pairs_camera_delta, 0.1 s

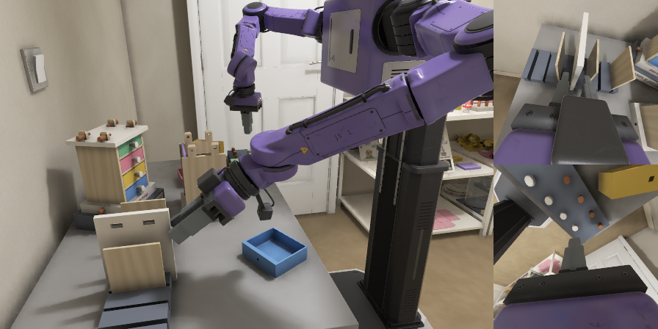R 5 -118 1161, 9 86 51, -94 -10 34, 0. L -118 111 602, -79 61 9, -17 -35 92, 27. Base. Camera 428, -3 -93 -36

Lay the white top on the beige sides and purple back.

R: position x=+0 y=+0 z=+0 grip=+1 | L: position x=-14 y=+11 z=+2 rotation rx=+0.0 ry=-0.1 rz=+0.0 | base forward=+0 left=+0 turn_left=+0.0
